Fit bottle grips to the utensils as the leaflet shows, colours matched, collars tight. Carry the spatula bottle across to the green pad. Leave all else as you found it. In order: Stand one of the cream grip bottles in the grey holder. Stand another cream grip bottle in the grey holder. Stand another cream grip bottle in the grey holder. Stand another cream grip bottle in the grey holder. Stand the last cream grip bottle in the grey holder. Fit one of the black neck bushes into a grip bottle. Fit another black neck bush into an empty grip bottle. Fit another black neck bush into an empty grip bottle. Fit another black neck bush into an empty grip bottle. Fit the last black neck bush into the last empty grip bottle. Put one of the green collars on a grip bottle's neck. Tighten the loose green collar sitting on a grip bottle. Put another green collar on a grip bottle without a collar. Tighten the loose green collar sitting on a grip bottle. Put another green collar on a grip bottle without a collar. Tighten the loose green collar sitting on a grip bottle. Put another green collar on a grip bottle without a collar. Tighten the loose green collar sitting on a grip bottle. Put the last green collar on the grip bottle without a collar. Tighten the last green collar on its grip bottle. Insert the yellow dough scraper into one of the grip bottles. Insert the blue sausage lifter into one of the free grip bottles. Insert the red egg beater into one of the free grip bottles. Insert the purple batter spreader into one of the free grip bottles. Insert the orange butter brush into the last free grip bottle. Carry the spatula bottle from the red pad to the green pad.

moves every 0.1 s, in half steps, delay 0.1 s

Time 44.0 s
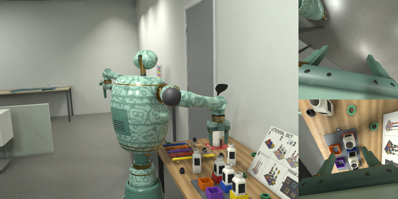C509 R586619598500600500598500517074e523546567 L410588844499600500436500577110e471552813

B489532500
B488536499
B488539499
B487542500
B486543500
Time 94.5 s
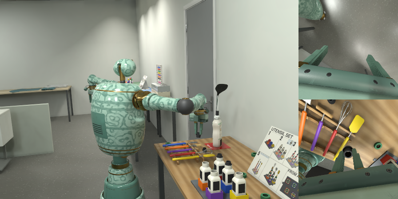C509 R575627669494599492582500443023e542573608 L373601868500600500437500577110e436563838

R488492385495498503500e420536451
R487492383495498503500e420512455
R486494382495498503500e424496462
R486494382494496501500e425480464
R489494382494496501500
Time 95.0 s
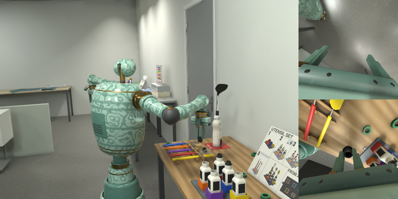C509 R572625636492599489584500445023e521576597 L373601868500600500437500577110e436563838

R489492382495498503500
R489494382495498503500
R487496383
R487496383494496501500e454488491
R487498383e465490494
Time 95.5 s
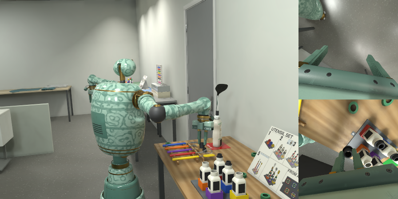C509 R569624607491599486585500447023e505571592 L373601868500600500437500577110e436563838

R488502385497496502500e470490496
R489504389497498502500e476490498
R491508402496498500500e486496499
R493514426496498500500e493500499
R495518450e497502499
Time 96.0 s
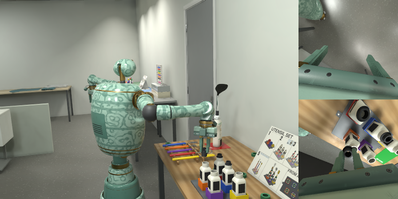C509 R567625583490598484586500449023e500570592 L373601868500600500437500577110e436563838

R497512474e500504500
R500504491498498501500e500502500
hold
R500498500
R500500500498502501500
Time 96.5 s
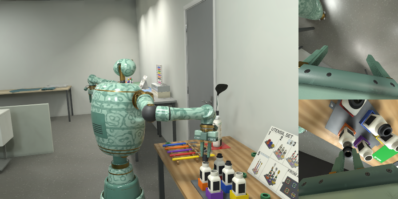C509 R567628578490598482587500450023e500570592 L373601868500600500437500577110e436563838

R503508505488502507500
R506516510479500512500e534474504
R505516509483500510500
R503512505491500505500
R500504504
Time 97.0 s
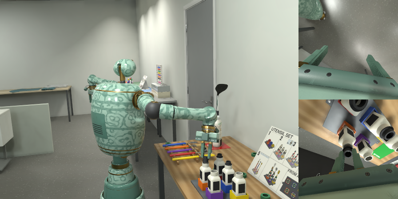C509 R568631580484594471586500449023e505567592 L373601868500600500437500577110e436563838

R501502506502500499500
R502500503510500494500
R499502498521500488500
R496508493529500482500
R495512491530500481500
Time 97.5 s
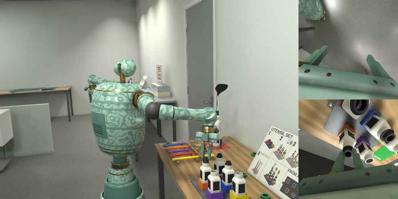C509 R568631580489597481586500449023e501570592 L373601868500600500437500577110e436563838

R495514491530500483500
R497514495524500486500e478532501
R498508497513500490500e485526502
hold
R498500501
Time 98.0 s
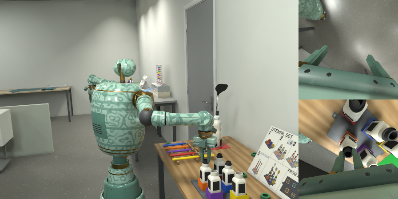C509 R567634579501600500586499449023e496577592 L373601868500600500437500577110e436563838

hold
R500500500500500500523
hold
hold
hold
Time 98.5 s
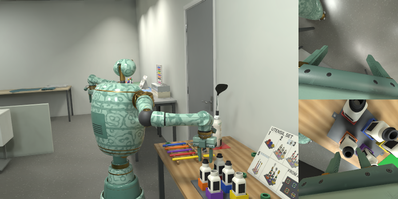C509 R567634579501600500586499449046e496577592 L373601868500600500437500577110e436563838

R500496500
R499480498
R499462498
R498444501
R498434501
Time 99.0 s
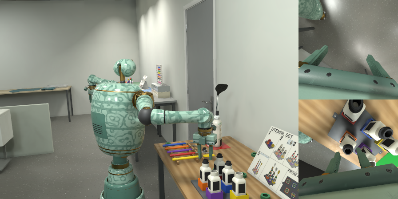C509 R567627579501600500586499449046e495572592 L373601868500600500437500577110e436563838

R500444500e502474499
R500462500501500502500e504484500
R500482500
hold
hold
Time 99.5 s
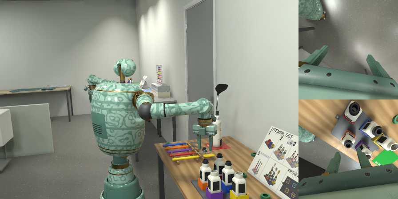C509 R567619579500600500586500449046e496568592 L373601868500600500437500577110e436563838

hold
hold
hold
R499500498
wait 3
B500497496
B502488484
B504476466
B505465450
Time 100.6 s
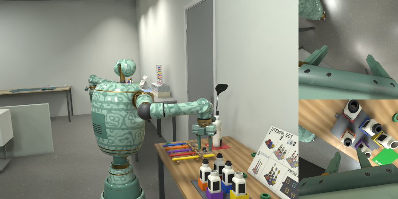C509 R564618573500600500585499447046e494568586 L380602869500600499439501579110e446563835

B506457439
B507452434
B507451432
B506455438
B505462447
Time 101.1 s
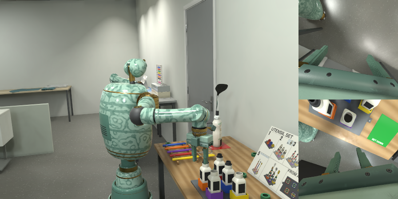C509 R549619532500600500571500429046e482568560 L435601861499600500458500591110e492563814

B504472462
B503486480
hold
hold
hold
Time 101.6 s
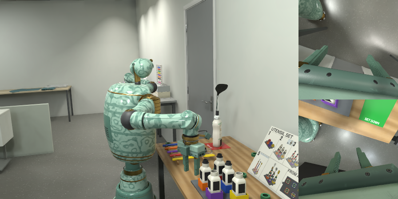C509 R539619517500600500564500423046e477568553 L457601855499600500467500594110e506563805

hold
hold
hold
hold
hold
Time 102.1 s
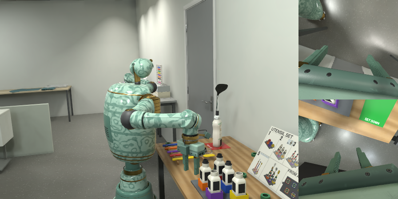C509 R539619517500600500564500423046e477568553 L457601855499600500467500594110e506563805

hold
R500502500 L500500500
R500508500e501474502 L500510500e503510501
R500522500e506458506 L500524500e505524504
R500536500e511462512 L503538501e507538505
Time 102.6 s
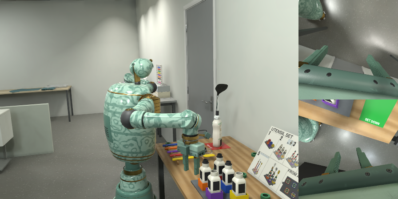C509 R539620516500600500564500423046e477563554 L456602855499600500467500594110e506565806

R501546502500500500500e517478514 L503548501e508546507
R500554500e521486513 L501556502e511552508
R500554500e523498512 L500554500e509552509
R500546500500500500500e520506512 L500546500498500501500e509546509
R500540500e518510513 L500542500e508542507
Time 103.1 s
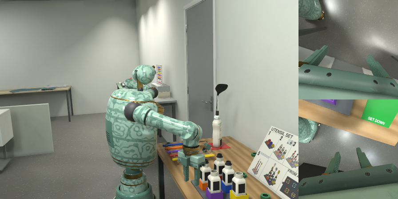C509 R539633517499600500564501423046e483561557 L457616855499600500467500594110e508578808

R499540498e518512513 L500540500e509540509
R497540499e519514514 L499540498e509540509
R500540500e519516514 L499540498e509540509
R500540500e522516515 L497542499e509540509
R498540501e525514516 L498540501e508540509
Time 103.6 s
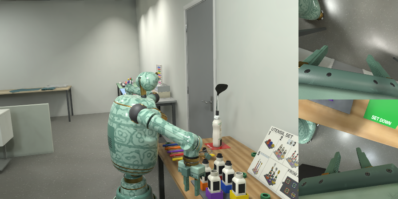C509 R540644517499600500564501423046e488565560 L457627855499600499467501594110e511589810

R497538499e526512518 L498538501502500499500e509538511
R499530498499500498500e526510518 L497528499e508528509
R499516498e522498515 L496514497e504514507
R497504499e513492507
Re504494500
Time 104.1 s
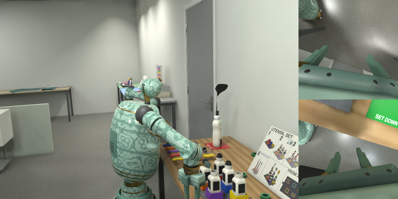C509 R539651517500600500564500423046e494566564 L457634855499600500467500594110e512595812

L500500500
hold
hold
Re486516496
Re470538492
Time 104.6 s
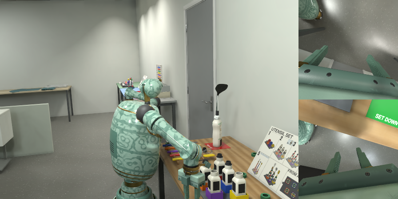C509 R539651517500600500564500423046e493566564 L457634855499600500467500594110e512595812

Re462552489
Re462560489
R500500500e466562489
Re472564491
Re477564492
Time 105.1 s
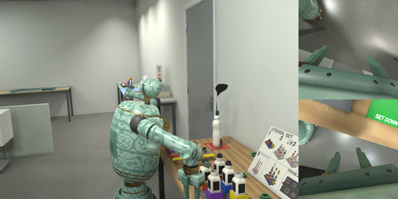C509 R539651517500600500564500423046e484582561 L457634855499600500467500594110e512595812

Re484566493
Re488564495
Re494556497
hold
hold
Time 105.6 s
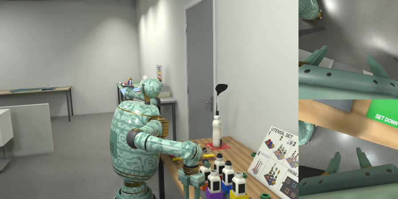C509 R539651516500600500564499423046e481596560 L457634855499600500467500594110e512595812

hold
R498472505
R500442512502496499500e496472505
R501420531502492499500e491462508
R505416550500488500500e484456513
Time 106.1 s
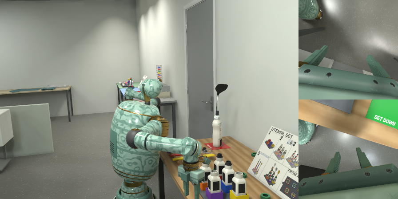C509 R539644518501600500565500424046e480591561 L457634855499600500467500594110e512595812

R507422574500484500500e478458519
R511436593501484502500e477470520
R516454603503484501500
R519466608502482499500
R523478611502482499500
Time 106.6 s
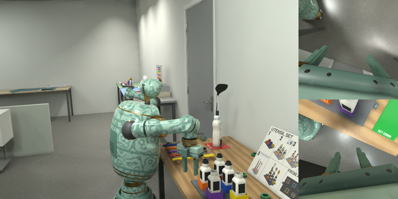C509 R542627540500600500575500434046e474583565 L457634855499600500467500594110e512595812

R527484613503484501500e506506494
R531492613503484501500e521514484
R535500611503482501500e535518476
R541504610503482501500
R544508608502484499500
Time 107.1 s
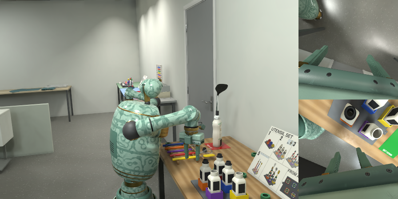C509 R551624572500600499585500448046e481586561 L456634855499600500467500594110e512595812

R550512605502484499500
R553514603504482500500e608524465
R558516600504482500500e629526472
R565520599502484499500e641524481
R569522594502484499500e648522498
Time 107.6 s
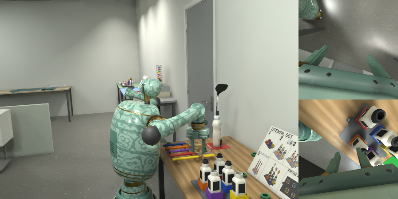C509 R565628598500600499592500461046e511591554 L457634855499600500467500594110e512595812

R571524591502482499500e649526513
R576526586502482499500
R581526583502484499500
R585528578502484499500
R588528572502482499500
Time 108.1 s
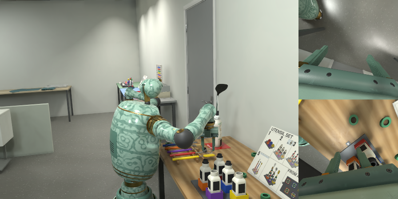C509 R585635620499600500597501475046e548599561 L457634855499600500467500594110e512595812

R593528567502482499500
R596528561501482497500
R599528555501484497500
R601526549501484497500
R603528545501482497500
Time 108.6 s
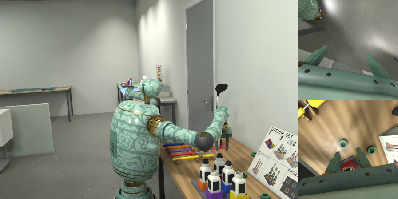C509 R610642635499600501599501490046e570607578 L457634855499600500467500594110e512595812

R608530541501482497500
R609530535499482498500
R610530528498484497500
R610532521500484496500
R609534515501482497500
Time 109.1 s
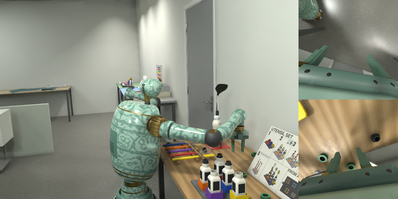C509 R638650643499600500600501505046e583608598 L457634855499600500467500594110e512595812

R597536505501484497500
R580534496500486496500
R557530487500490496500
R533524481500492496500
R515514485
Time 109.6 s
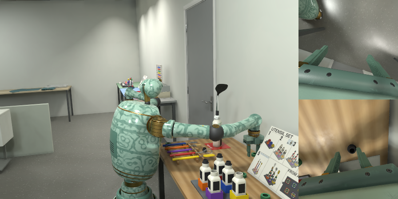C509 R656659642499600501599501516046e589608615 L457634855499600500467500594110e512595812

R505506493
R502500499499500498500
hold
hold
hold
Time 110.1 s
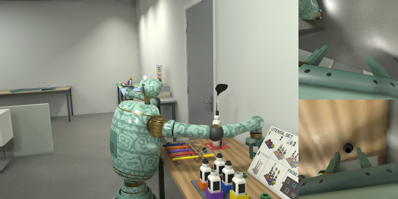C509 R656660642500600501599500516046e589608615 L457634855499600500467500594110e512595812

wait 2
R499496498
hold
R500498500
R500500500
hold
R499506498
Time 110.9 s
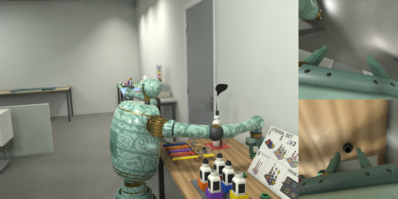C509 R657660642500600501599500516046e589608615 L457634855499600500467500594110e512595812

R499518498
R499528498
R497532499
R497528499
R497518499
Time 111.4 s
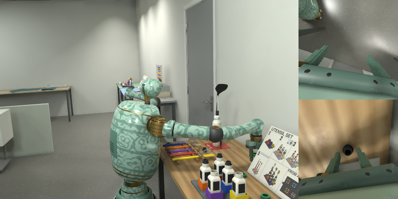C509 R656666641500600501599500516046e589612616 L457634855499600500467500594110e512595812

R499508498499500498460
R500500500499500498460
R500496500500500500462
hold
hold
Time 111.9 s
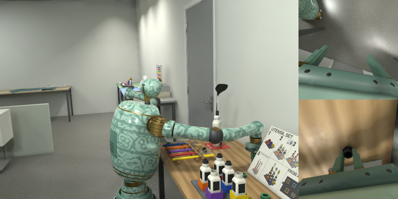C509 R656667641500600500599500516023e589612616 L457634855499600500467500594110e512595812

hold
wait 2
R493478499
R481458499
R453450499498502501500
R422458500498506501500
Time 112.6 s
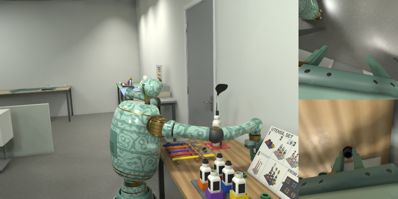C509 R652661641500600500599500516023e587610609 L457634855499600500467500594110e512595812

R401462498498508501500e468504415
R391466497497510502500
R389466493497510502500
R388468489497510502500
R387466483496510505500
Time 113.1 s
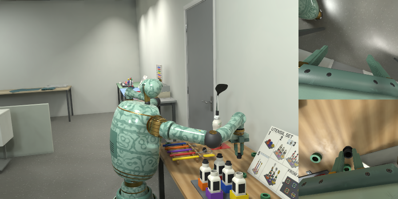C509 R622651640502600496600498507023e577609588 L457634855499600500467500594110e512595812

R390466479496512505500
R391464474497512502500
R394464466497510502500
R397462455496510505500
R404460446496512505500
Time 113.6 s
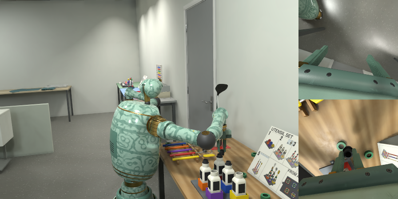C509 R598642632501600493600499499023e565604573 L457634855499600500467500594110e512595812

R414458436495512503500
R423458424495510503500
R439458411495510503500
R454458402497512502500
R471462395497512502500
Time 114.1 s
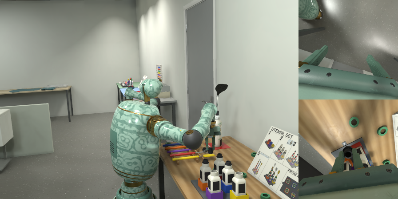C509 R580631611499599489599500489023e543598559 L457634855499600500467500594110e512595812

R485466391495510503500e406470470
R499470388494510501500e417460482
R512470386494512501500e426448491
R523474386494512501500e443448497
R532478388494510501500e470456503
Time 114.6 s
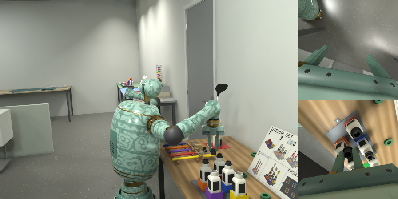C509 R581624583496599486598501479023e523588555 L456634855499600500467500594110e512595812

R539484389495510498500
R541490390495510498500
R545496392494510501500
R550502397494510501500
R547512407493510499500
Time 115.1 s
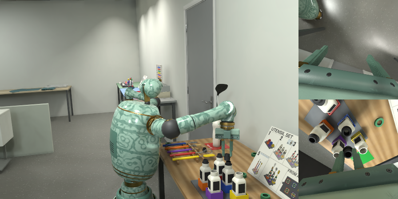C509 R592621556493598483595501470023e525582556 L457634855499600500467500594110e512595812

R540520425495508498500
R528528448496506500500
R518530467
R507520484497502499500
hold
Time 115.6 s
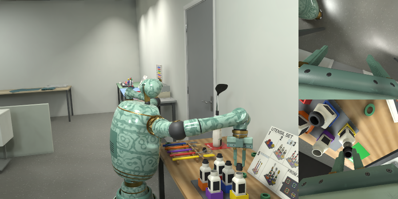C509 R599628543492598480594500465023e531585557 L457634855499600500467500594110e512595812

hold
R500498500
hold
R500502500498500501500
R498510505489500504500
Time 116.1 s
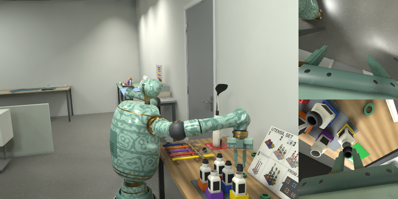C509 R599628543492598480594500465023e532585557 L457634855499600500467500594110e512595812

R499518510479500507500
R499518510481500506500
R498512505490500503500
R500506504
R501502506503500501500
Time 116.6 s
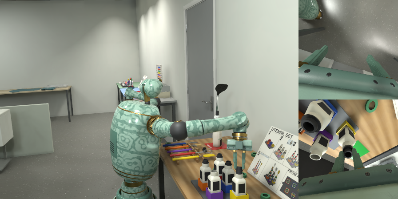C509 R599632545489594469594500465023e533586557 L457634855499600500467500594110e512595812

R502500503511500496500e496492500
R499502498523500492500
R496506493530500488500
R497510490533500486500
R498512492532500487500
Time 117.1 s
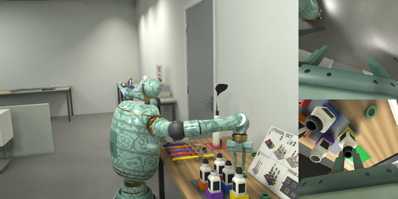C509 R599633545496599488594500465023e529586556 L457634855499600500467500594110e512595812

R497512495526500490500
R498508497515500494500
hold
hold
R500500500498500501523
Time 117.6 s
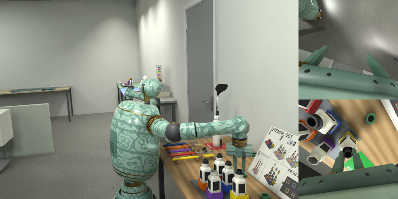C509 R599635544500600500594500465023e527587556 L457634855499600500467500594110e512595812

hold
hold
hold
R498496501
R497480499
R497462499
